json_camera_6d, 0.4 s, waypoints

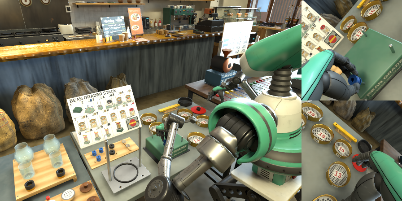R 409 13 1245, -1 89 45, -56 -38 73, 96, tips 15 -12 123, 21 106 124, 4 106 125, -13 107 122, -28 104 102. L 81 212 1039, -3 89 46, 33 44 -84, 15, tips 15 -32 124, 24 -59 125, 6 -63 125, -10 -42 56, -22 -42 51. Base. Camera 790, 1 -89 -45
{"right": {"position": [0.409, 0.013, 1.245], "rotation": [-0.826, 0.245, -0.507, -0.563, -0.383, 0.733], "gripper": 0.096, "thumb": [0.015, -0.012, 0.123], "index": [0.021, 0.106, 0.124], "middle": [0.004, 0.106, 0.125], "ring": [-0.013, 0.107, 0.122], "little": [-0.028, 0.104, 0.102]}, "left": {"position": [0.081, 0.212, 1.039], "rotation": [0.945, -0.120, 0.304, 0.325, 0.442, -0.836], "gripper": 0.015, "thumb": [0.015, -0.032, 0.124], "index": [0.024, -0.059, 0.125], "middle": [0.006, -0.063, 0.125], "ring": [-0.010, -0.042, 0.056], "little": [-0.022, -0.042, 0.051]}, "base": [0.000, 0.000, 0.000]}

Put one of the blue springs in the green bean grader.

{"right": {"position": [0.409, 0.013, 1.245], "rotation": [-0.826, 0.245, -0.507, -0.563, -0.383, 0.732], "gripper": 0.096, "thumb": [0.015, -0.012, 0.123], "index": [0.021, 0.106, 0.124], "middle": [0.004, 0.106, 0.125], "ring": [-0.013, 0.107, 0.122], "little": [-0.028, 0.104, 0.102]}, "left": {"position": [0.080, 0.241, 1.055], "rotation": [0.945, -0.119, 0.305, 0.325, 0.443, -0.835], "gripper": 0.000, "thumb": [0.017, -0.048, 0.119], "index": [0.022, -0.051, 0.122], "middle": [0.006, -0.055, 0.122], "ring": [-0.011, -0.042, 0.056], "little": [-0.022, -0.042, 0.051]}, "base": [0.000, 0.000, 0.000]}
